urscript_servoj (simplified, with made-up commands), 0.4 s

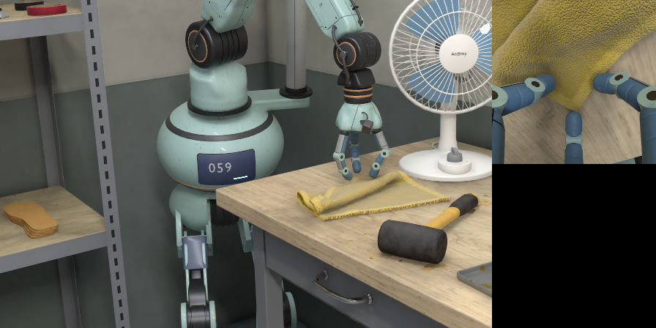R joints -31 28 108 -9 35 162, 383 251 828, 1 1 -100, -55 -83 -1, 42, tips 0 -29 146, 26 15 147, -25 14 146. Torso joints 220. Camera 1977 -165 1337, -95 11 -28, 12 99 -5
servoj([-0.5494, 0.4955, 1.8817, -0.1566, 0.6122, 2.8257])
rq_move(179)
set_thumb([0.000, -0.029, 0.146])
set_index([0.026, 0.015, 0.147])
set_middle([-0.025, 0.014, 0.146])
set_torso([0.220])

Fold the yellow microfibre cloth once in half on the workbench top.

servoj([-0.5509, 0.5280, 1.8794, -0.1763, 0.5843, 2.8493])
set_index([0.025, 0.015, 0.147])
set_middle([-0.026, 0.015, 0.146])
